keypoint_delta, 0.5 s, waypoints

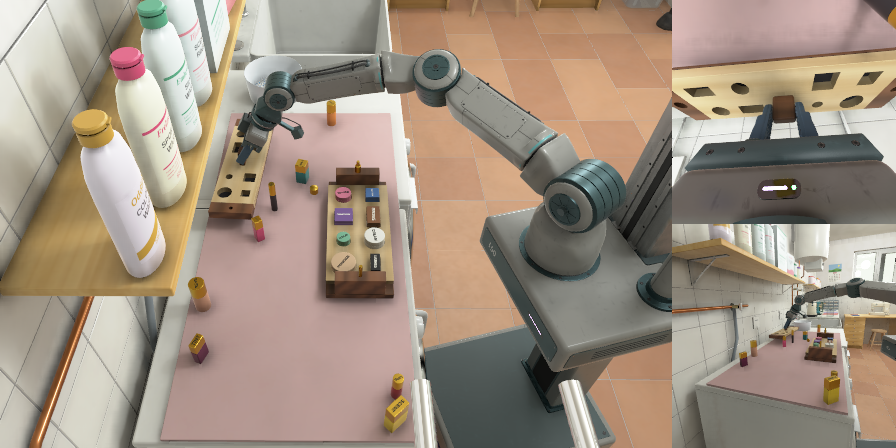R -244 937 1074, -50 87 4, -7 1 -100, 32. Base. Camera 1038, -1 75 66, 100 1 0

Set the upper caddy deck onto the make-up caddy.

R558414461498499489500499511
